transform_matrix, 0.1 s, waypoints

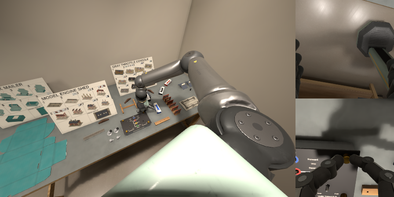R 513 -269 59, 0 -1 -100, -3 -100 1, 7, tips 0 -10 144, 23 94 136, 0 14 145, -23 91 138. L 317 484 384, 0 0 -100, 0 -100 0, 126, tips 0 76 145, 23 -74 147, 0 -74 147, -23 -74 147. Base. Head -34 49. Camera 119 -43 741, 54 -37 -75, -57 -82 0
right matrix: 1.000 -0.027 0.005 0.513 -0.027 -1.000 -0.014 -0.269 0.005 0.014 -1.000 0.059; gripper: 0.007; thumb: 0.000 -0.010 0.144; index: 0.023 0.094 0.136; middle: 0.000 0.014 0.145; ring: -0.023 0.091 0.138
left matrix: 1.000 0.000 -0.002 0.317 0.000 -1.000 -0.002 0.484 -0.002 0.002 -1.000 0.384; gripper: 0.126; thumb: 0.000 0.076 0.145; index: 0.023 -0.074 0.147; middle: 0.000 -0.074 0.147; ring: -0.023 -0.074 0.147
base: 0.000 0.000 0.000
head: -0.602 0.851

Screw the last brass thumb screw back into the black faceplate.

right matrix: 0.731 -0.682 0.006 0.514 -0.682 -0.731 -0.014 -0.269 0.014 0.006 -1.000 0.058; gripper: 0.000; thumb: 0.000 -0.006 0.142; index: 0.023 0.089 0.139; middle: 0.000 0.009 0.143; ring: -0.023 0.093 0.137
left matrix: 1.000 0.000 -0.001 0.318 0.000 -1.000 -0.001 0.483 -0.001 0.001 -1.000 0.384
head: -0.598 0.851
